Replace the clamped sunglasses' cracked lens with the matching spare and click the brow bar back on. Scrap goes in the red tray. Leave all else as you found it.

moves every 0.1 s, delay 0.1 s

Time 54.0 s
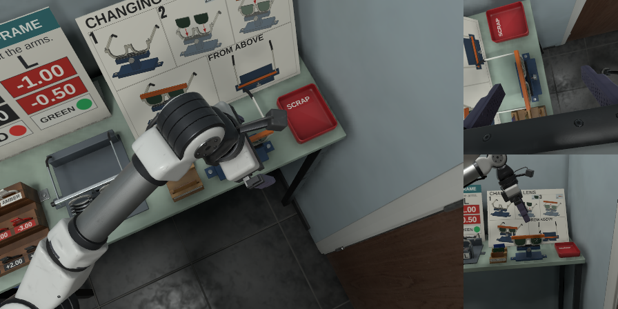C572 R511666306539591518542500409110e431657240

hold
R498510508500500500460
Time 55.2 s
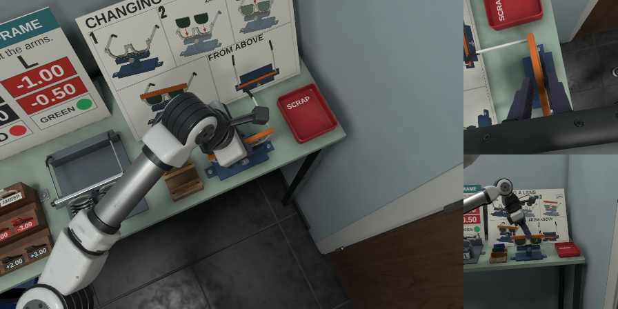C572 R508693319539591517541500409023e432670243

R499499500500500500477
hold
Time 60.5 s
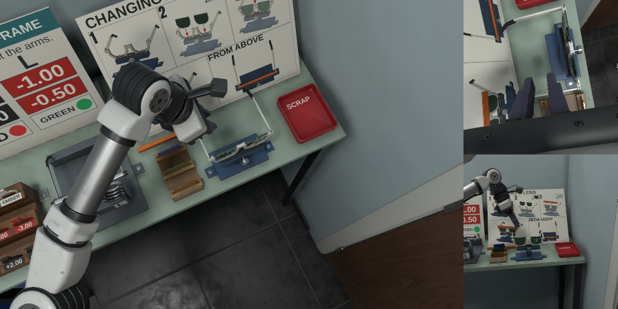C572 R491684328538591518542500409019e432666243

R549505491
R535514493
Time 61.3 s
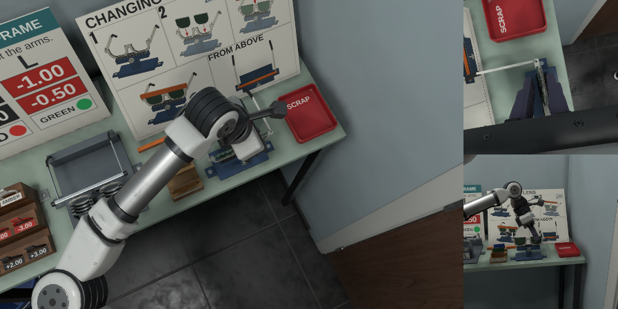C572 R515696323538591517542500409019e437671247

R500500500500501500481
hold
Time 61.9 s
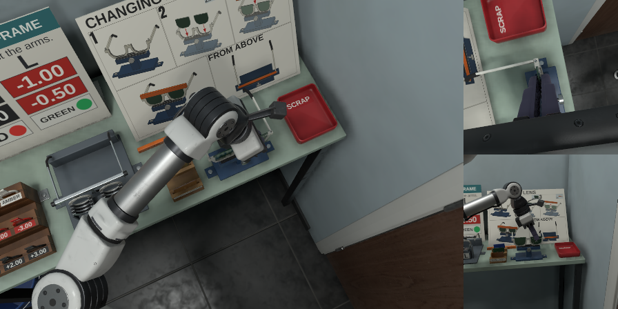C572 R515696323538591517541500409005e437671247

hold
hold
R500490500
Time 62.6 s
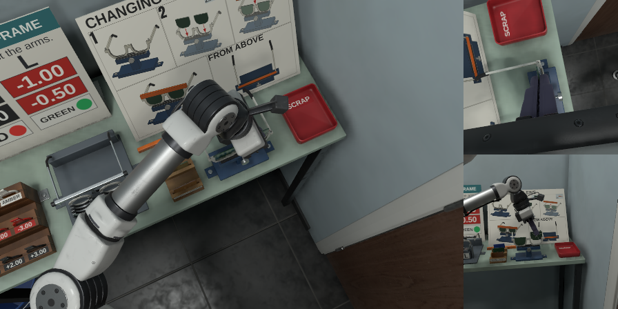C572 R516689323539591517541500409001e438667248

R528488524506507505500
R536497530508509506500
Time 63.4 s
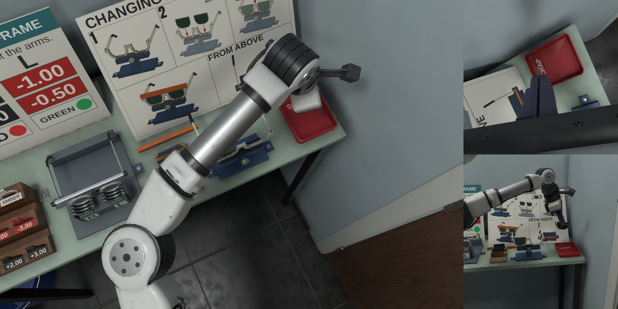C572 R542685345531591528519523404001e468658263

R510524506e509515505
R503513502501500500500
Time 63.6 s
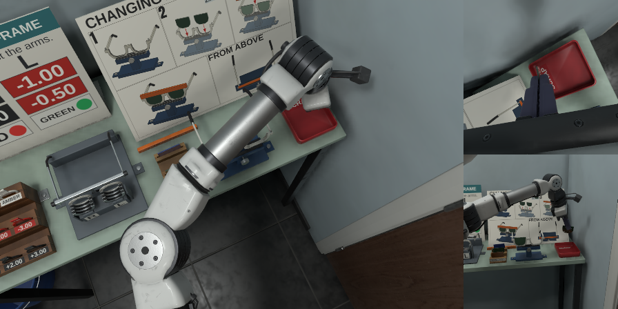C572 R547691348529591529516525405001e472660265

R501505501
hold
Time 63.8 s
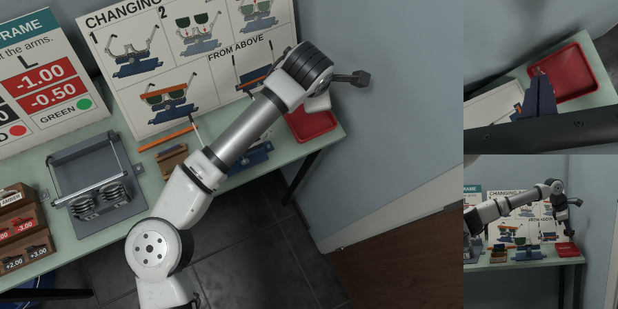C572 R548694349529591529516526405001e473663265

hold
R501511499
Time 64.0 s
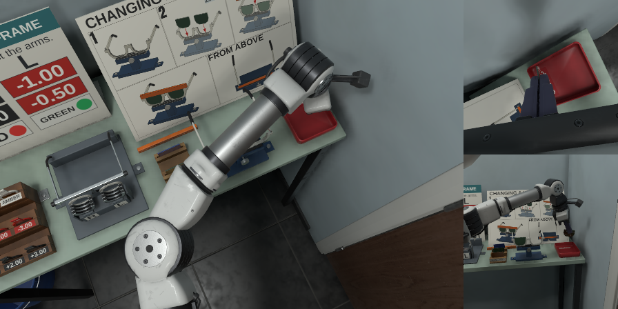C572 R548694349529591530516526405001e473663265

R501522499
R500531499
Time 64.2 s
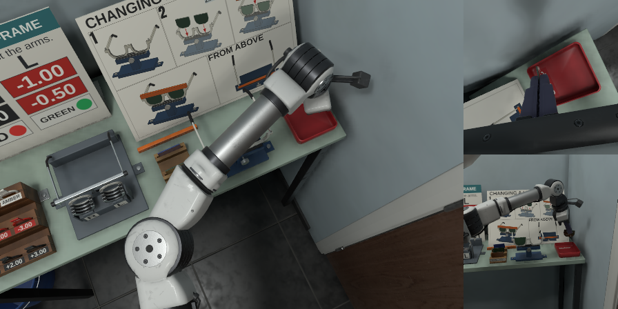C572 R548696349529591530516526405001e472664265

R499533499
R500528499
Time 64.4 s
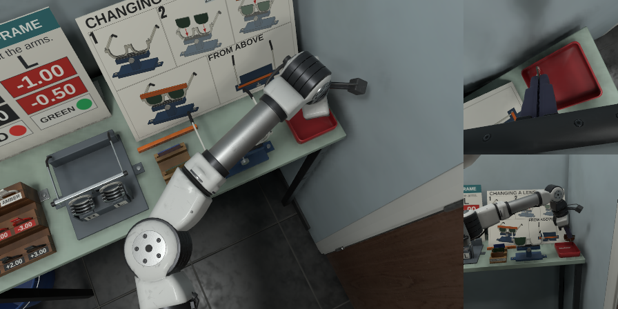C572 R548702349529591530516526405001e471667265

R500519500500500500523
R500509500
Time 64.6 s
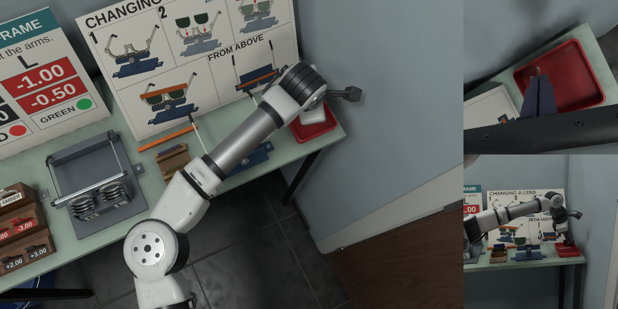C572 R548708349529591530516526405001e470670265

hold
hold
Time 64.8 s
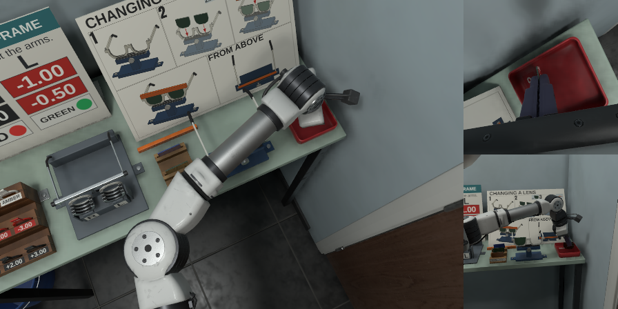C572 R548711349529591530516526405001e470671265

hold
hold
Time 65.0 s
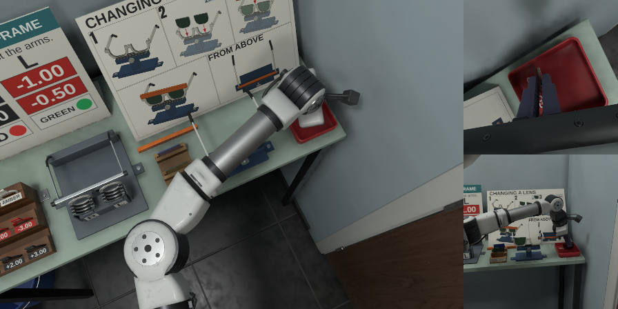C572 R548711349529591530516526405006e470671265

hold
hold
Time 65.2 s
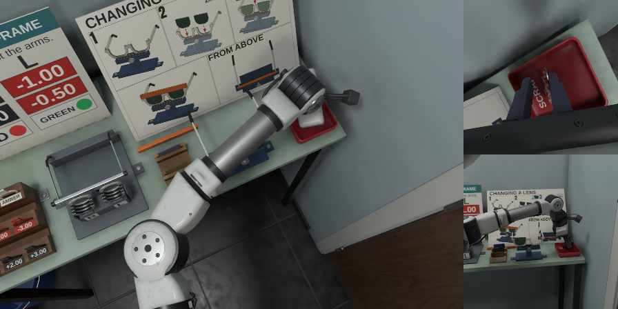C572 R548711349529591530516526405023e470671265

R501488500499499499500
R501475500498498497500
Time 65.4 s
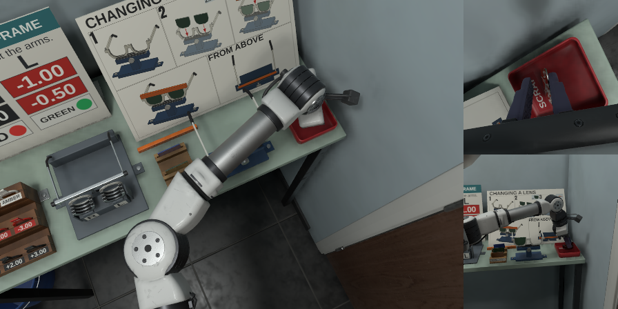C572 R548711349529591530516526405023e470671265

R499461499496496496500
R494455497495494496500
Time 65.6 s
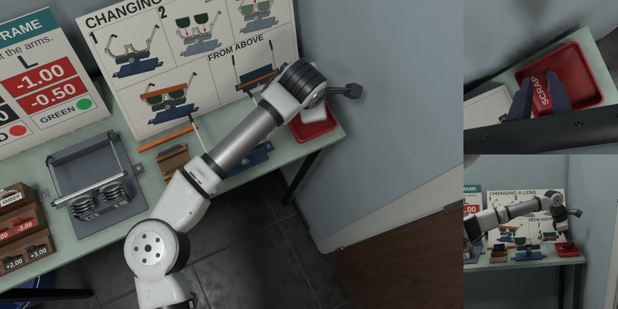C572 R548706349531591529518524405023e471669265

R481458490495494495500
R467469483495495495500
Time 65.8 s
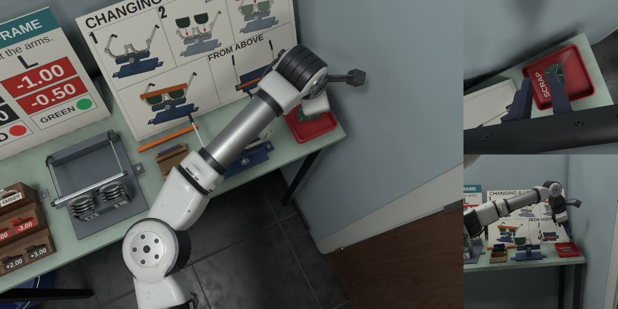C572 R547694348533591527524519405023e471664265

R457483479496496496500
R453494478497496497500
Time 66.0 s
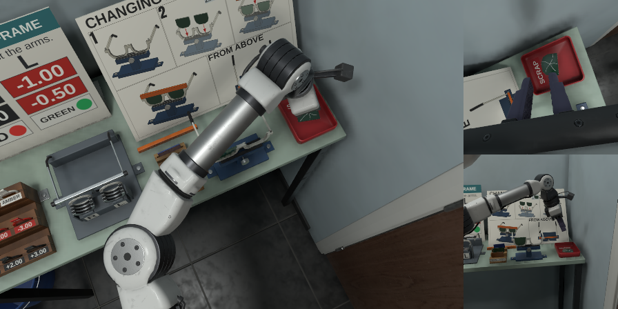C572 R538688344535590525528515405023e465662263

R451500477497497498500
R450501476497497498500
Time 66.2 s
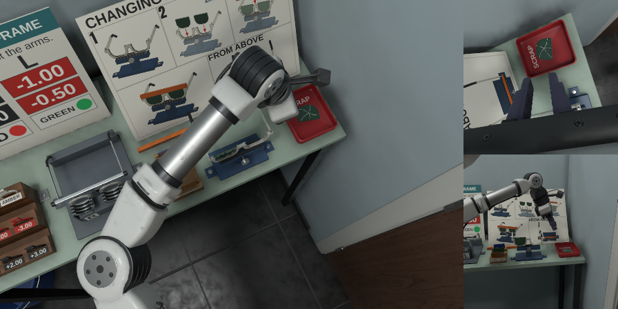C572 R528687339536590525531513406023e456663259

R451502476497497497500e460513475
R451502476497497497500e463513474
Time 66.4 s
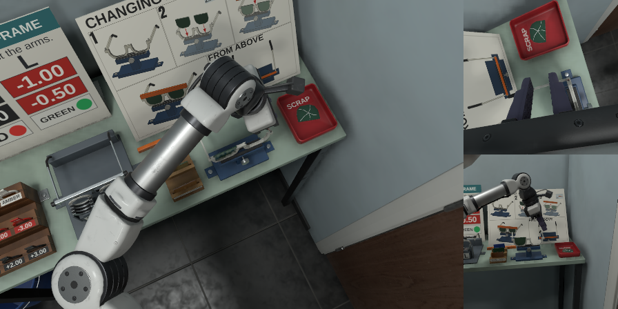C572 R521687335537590524532512406023e447664254

R451501476496498498500e466511472
R450501476496498498500
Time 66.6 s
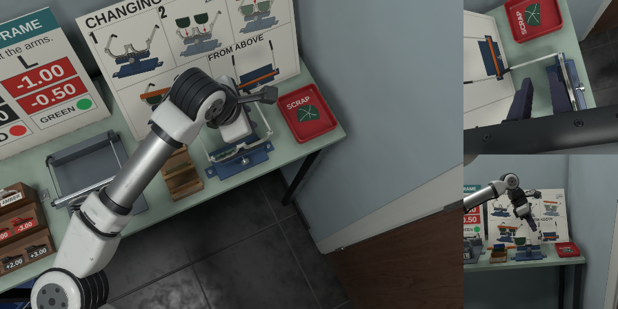C572 R508688329538589523535509407023e438667248

R450501476497497498500
R451501476497497497500
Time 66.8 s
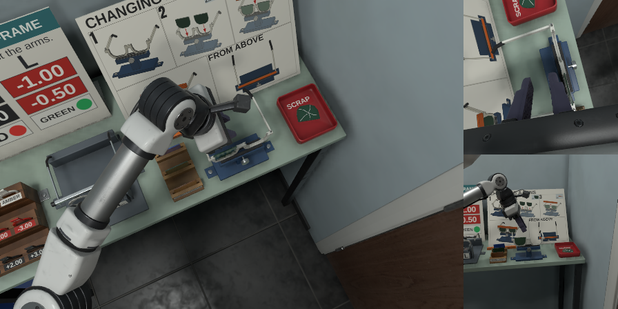C572 R497688324539589521537506407023e432669242

R452502476497498497500
R455506478497498498500
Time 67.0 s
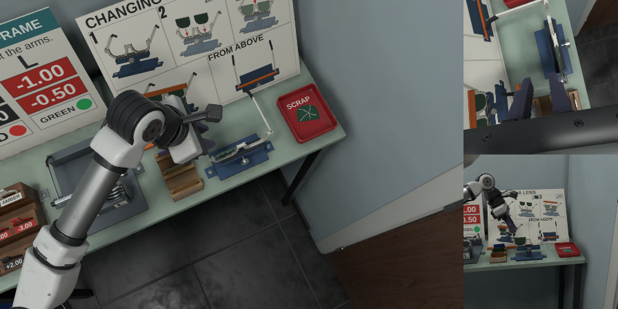C572 R490688321540589521539504408023e425671235

R465518482497498499500
R476528488498498499500
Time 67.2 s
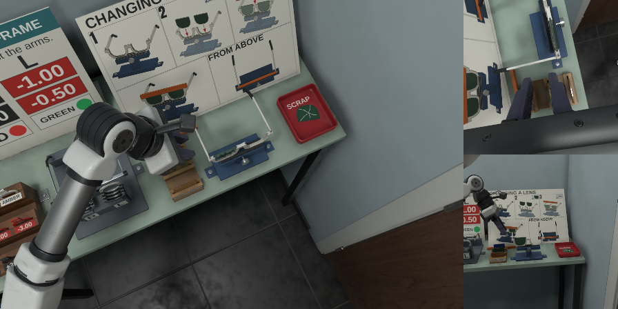C572 R478689315542589520541502409023e421673229

R488531495
R496526499
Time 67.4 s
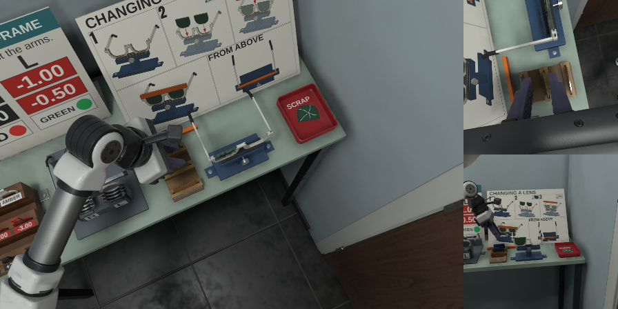C572 R474696313542589520542500409023e418677224

R500515500
hold
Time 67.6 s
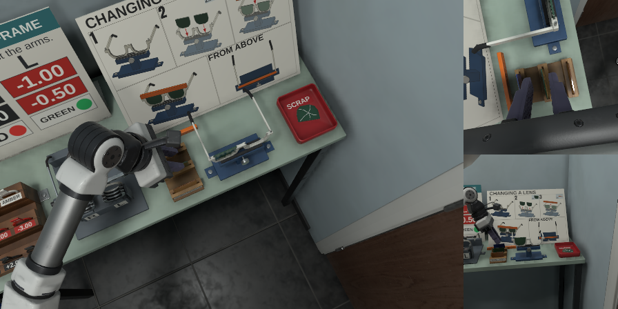C572 R473700313542589520542500409023e417680223

hold
hold
R500509499
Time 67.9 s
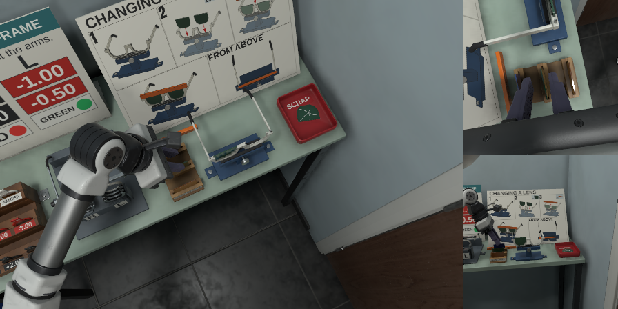C572 R473701313542589519542500409023e417681223

R499519498500501500500
R499522498
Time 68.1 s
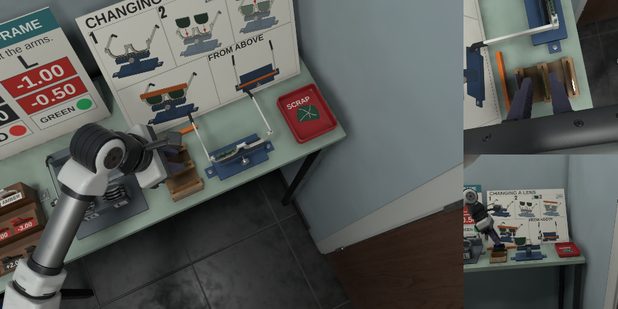C572 R473701313542589520542500409023e417682222

R499519499
R500511500
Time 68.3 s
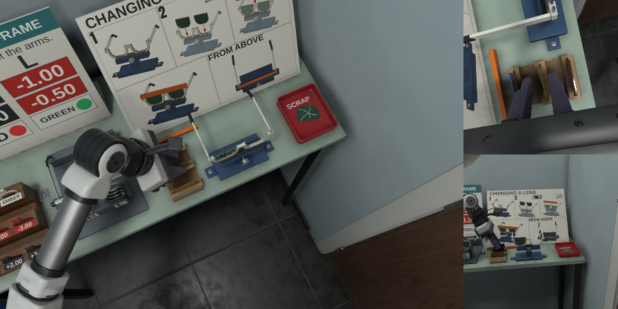C572 R473707312542589519541500409023e417684221

hold
hold
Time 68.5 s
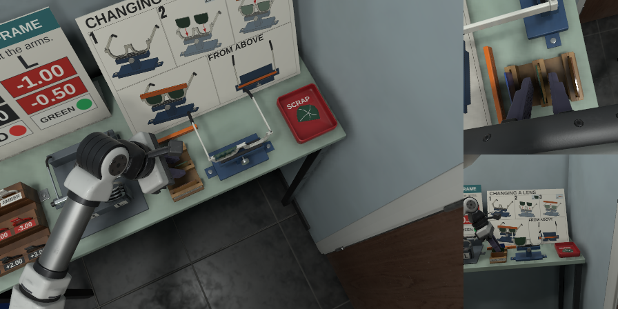C572 R473710312542589519541500409023e417686221

R500500500500500500476
hold
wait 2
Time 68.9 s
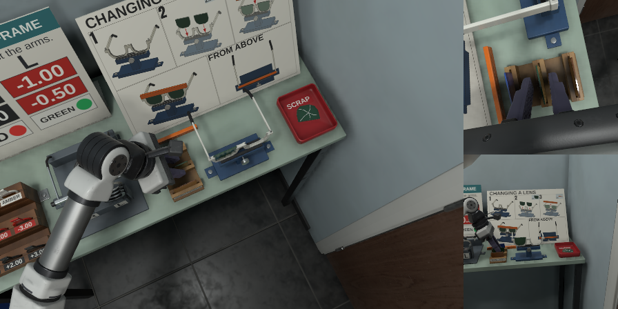C572 R473710312542589519541500409023e417686221

hold
hold
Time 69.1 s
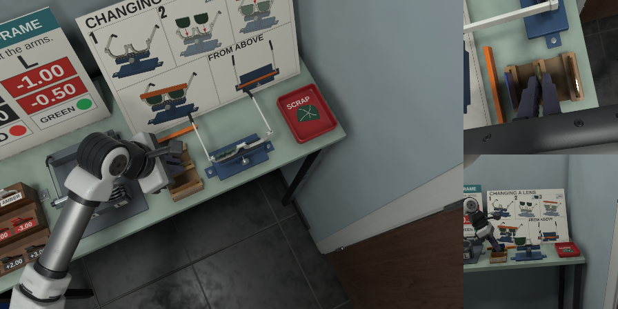C572 R473710312542589519541500409002e417686221

hold
hold
R500490501
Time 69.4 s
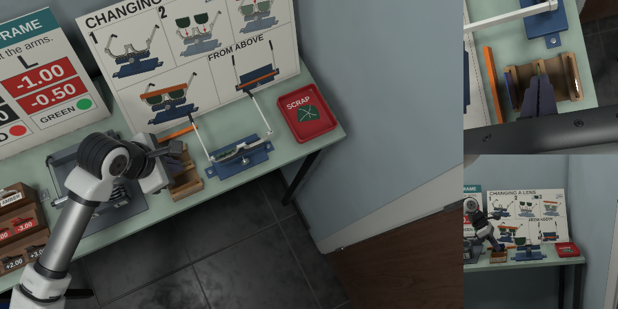C572 R473710312542589519541500409001e417686221

R500479501e501492504
R500466501
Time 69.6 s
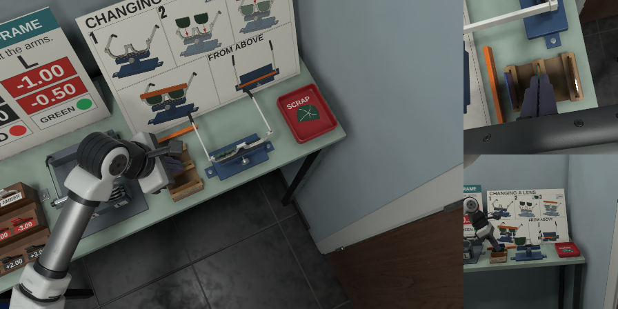C572 R473709312542589519541500409001e417685221

R499458501
R501451501
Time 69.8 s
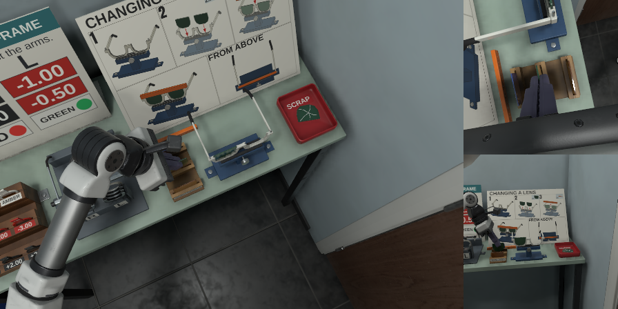C572 R473702312542589519541500409001e417682222

R506451501
R520462505
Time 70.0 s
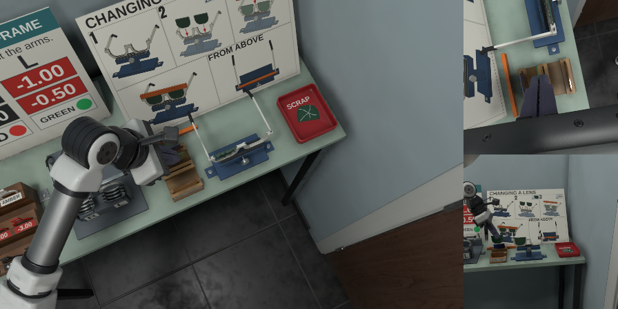C572 R473692313542589519541500409001e418676224

R534476509499500501500
R546489512
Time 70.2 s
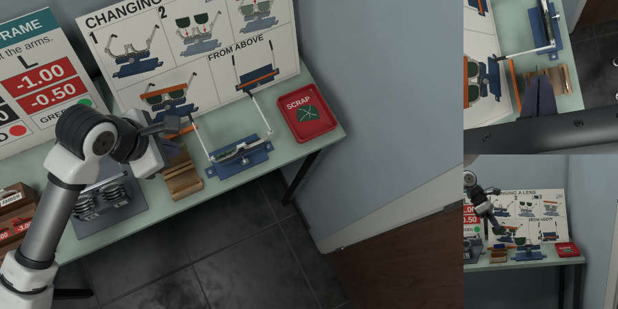C572 R476683313542589519541500409001e419671227

R551497513500499501500
R553501514500499502500
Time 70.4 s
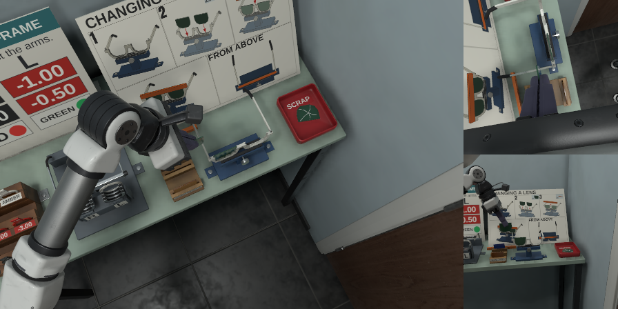C572 R486680316541589518541500409001e424667233

R552502514
R549504513500500501500
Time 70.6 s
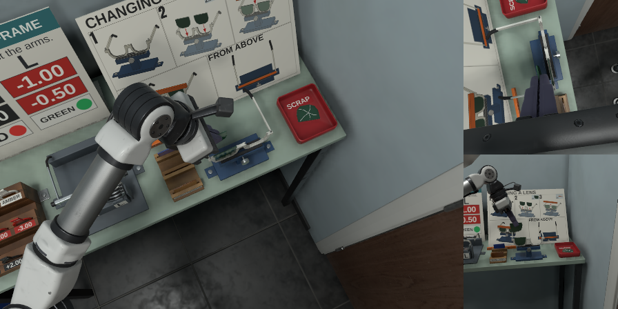C572 R497681318540590518542500409001e428665238

R542507511500500501500
R528513507
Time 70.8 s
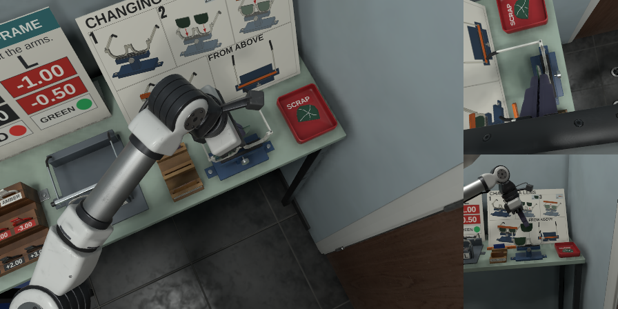C572 R508681321539590518542500409001e434663244

R513517504
R504513501
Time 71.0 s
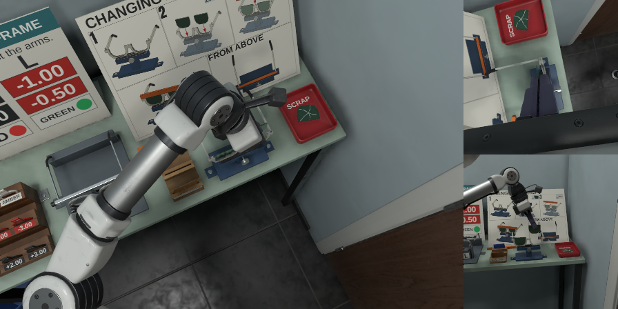C572 R514683323538591518541500409001e438663247

hold
hold
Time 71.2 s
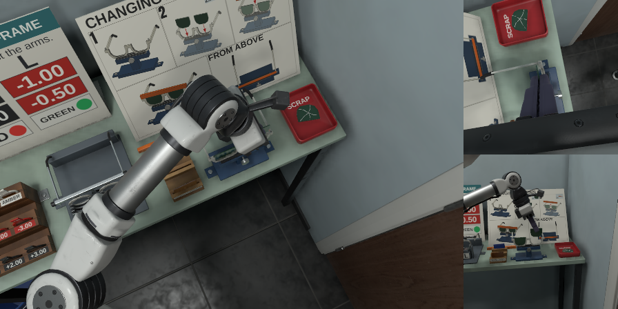C572 R515687323539591518542500409001e438665248

hold
R499506500
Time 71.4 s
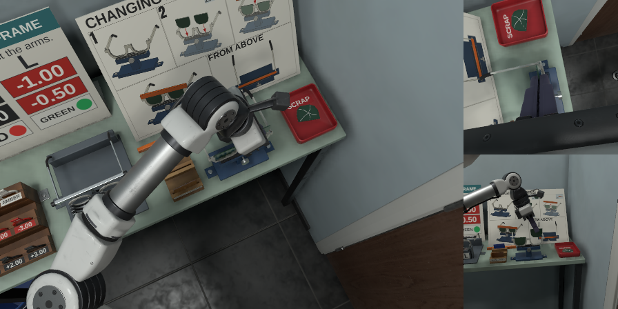C572 R515687323539591518542500409001e438665248

R499511500
R499513499
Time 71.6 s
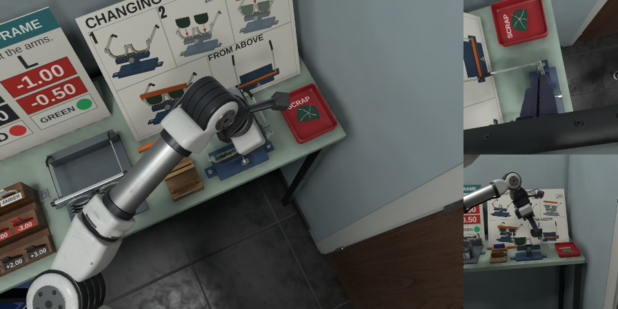C572 R515687323539590518542500409001e438665247

R500511499
R500510500
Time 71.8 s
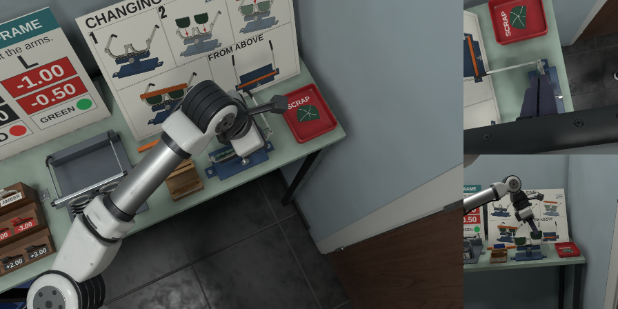C572 R515690323538591518542500409001e437667247

R500511500
R500512500
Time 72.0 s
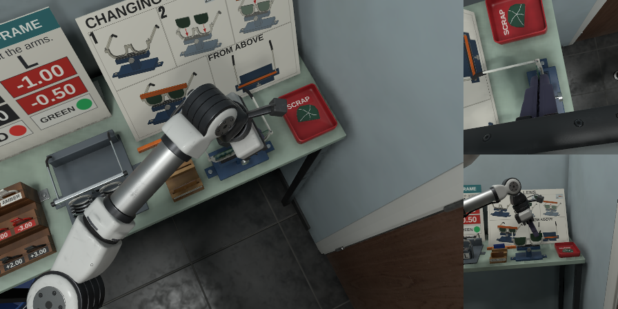C572 R515692323539590518542500409001e437668247

R500511500
R500507500e499508501
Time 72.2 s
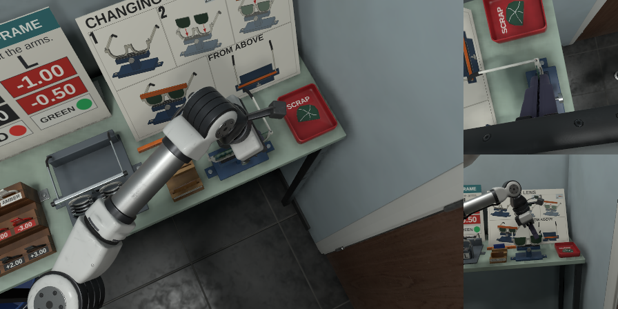C572 R515695323538591518542500409001e436669247

hold
hold
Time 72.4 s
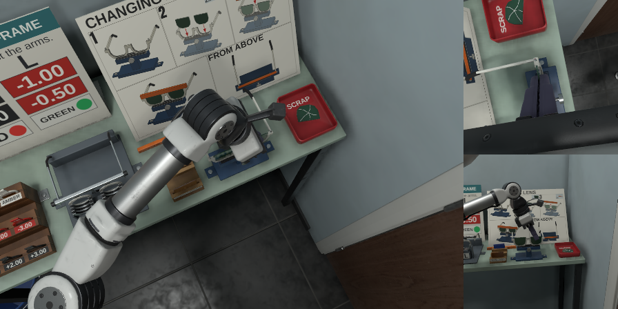C572 R515696323539590518542501409001e436670247

hold
R500504500499500500531
hold
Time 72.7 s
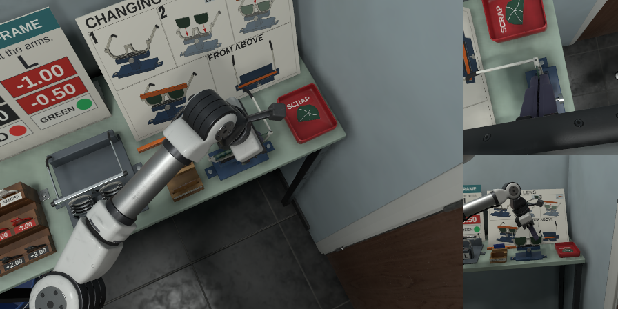C572 R515696323539590518542501409001e436671247

hold
R500501501
